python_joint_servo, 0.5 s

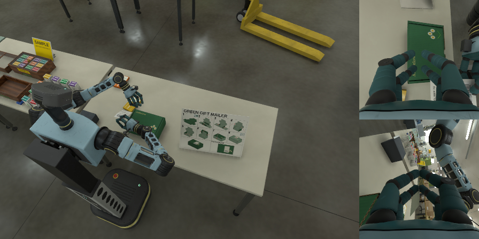R joints 2 63 -45 123 -27 31 77, 328 -40 986, 17 99 -4, 22 1 98, 0, tips 19 -6 131, 19 7 130, -19 6 131, -19 -8 131. L joints 56 5 -52 72 78 -84 55, 484 -105 991, -18 -60 -78, -98 2 21, 11, tips 18 12 131, 19 -15 131, -19 -12 132, -19 12 131. Torso joints 749. Base. Camera -276 -757 2190, 51 24 -83, 36 -93 -4
right.servo_j([0.040, 1.096, -0.793, 2.150, -0.467, 0.540, 1.344])
right.gripper.move(0.000)
right.move_thumb(0.019, -0.006, 0.131)
right.move_index(0.019, 0.007, 0.130)
right.move_middle(-0.019, 0.006, 0.131)
right.move_ring(-0.019, -0.008, 0.131)
left.servo_j([0.983, 0.085, -0.908, 1.252, 1.353, -1.468, 0.951])
left.gripper.move(0.011)
left.move_thumb(0.018, 0.012, 0.131)
left.move_index(0.019, -0.015, 0.131)
left.move_middle(-0.019, -0.012, 0.132)
left.move_ring(-0.019, 0.012, 0.131)
torso.move(0.749)
base.move(0.000, 0.000, 0.000)

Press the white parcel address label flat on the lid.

right.servo_j([0.012, 1.267, -0.626, 1.851, -0.234, 0.959, 1.368])
right.move_thumb(0.019, -0.003, 0.130)
right.move_index(0.019, 0.004, 0.129)
right.move_middle(-0.019, 0.002, 0.129)
right.move_ring(-0.019, -0.004, 0.130)
left.servo_j([1.036, 0.032, -0.960, 1.198, 1.295, -1.483, 0.986])
left.gripper.move(0.000)
left.move_thumb(0.018, 0.005, 0.131)
left.move_index(0.019, -0.006, 0.131)
left.move_middle(-0.019, -0.005, 0.132)
left.move_ring(-0.019, 0.005, 0.132)
